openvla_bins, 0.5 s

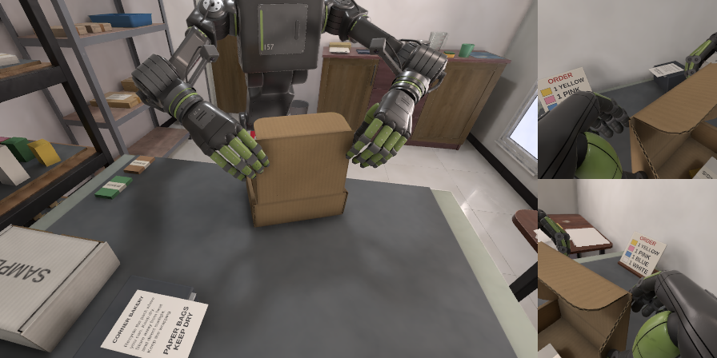R -31 -41 466, 55 58 60, 50 35 -79, 56, tips 14 11 124, 21 83 126, 4 82 125, -12 83 121, -28 85 109. L 171 -62 489, -56 68 47, 22 -43 88, 57, tips 13 -11 124, 21 -82 126, 4 -82 125, -12 -83 122, -27 -85 109. Base. Camera 437, -1 -79 -61

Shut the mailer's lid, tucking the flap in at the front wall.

130 127 171 102 126 122 150 130 128 128 128 128 128 128 128 128 128 128 128 128 128 128 117 129 170 102 134 126 148 130 127 128 128 128 128 128 128 128 128 128 128 128 128 128 128 128 128
